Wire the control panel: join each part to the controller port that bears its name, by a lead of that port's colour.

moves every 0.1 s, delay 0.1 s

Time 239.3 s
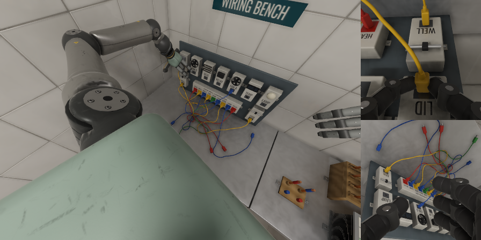C558 R597569288475589538404482479027t500477645i523521646m500521646r477521646e616506184 L499625427538585537431500572009t500516644i523423645m500489646r477422645e418553350

L505500505t500474486m500539473
L507500506t500471484m500543469
L508500507t500469481m500546463e509501506
L508501508m500546464e509501506
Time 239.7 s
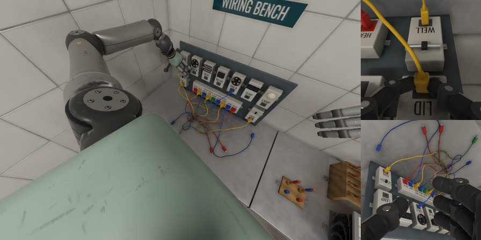C558 R598569289475589538404483479027t500477645i523521646m500521646r477521646e617507185 L500625429538585536431500572008t500515643i523422645m500488645r477422645e420554352

L509501509t500469481e508502505
L508502507e508502506
L510502509
L511502511
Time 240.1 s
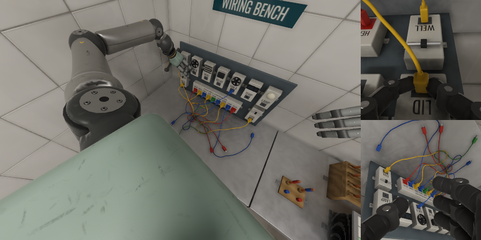C558 R598569289475589538404483478027t500477645i523521646m500521646r477521646e617507186 L501625431537585536431500572008t500514642i523422645m500488645r477422645e422554353

L512502512
L513502513
L502502502500500500500
L503502501
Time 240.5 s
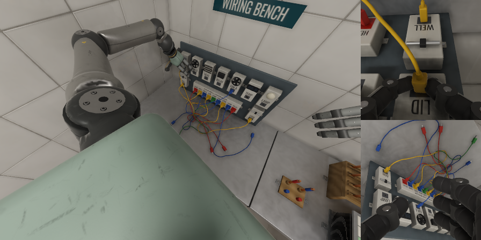C558 R598569289475589538404483478027t500477645i523521646m500521646r477521646e618507186 L501625431537586536431500572008t500513642i523422645m500487646r477422645e424554354

hold
Lt500472484
hold
hold
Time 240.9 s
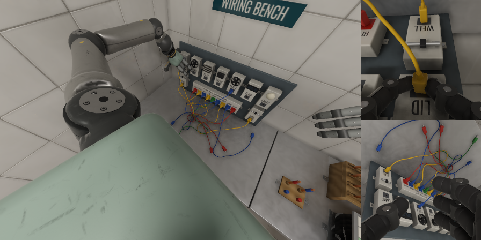C558 R598569289475589538404482479027t500477645i523521646m500521646r477521646e617507185 L500625430537586536431500572008t500513641i523422645m500487646r477422645e422553352

L506501501501501499500t500481491m500535480
L505500500t500495498m500510497
L504500499t500500499m500500501
L503500498t500500499
